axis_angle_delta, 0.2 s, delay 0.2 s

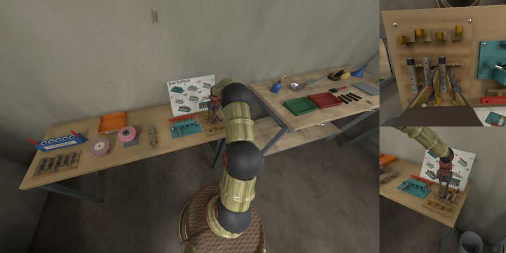R 666 -277 36, 0 0 -100, 8 100 0, 18. Camera 50 160 841, 58 -23 -78, -36 -93 0

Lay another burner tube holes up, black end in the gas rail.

position: -0.3 1.4 3.9; rotation: 0.00 -0.02 1.00 9.8; gripper: 1.2
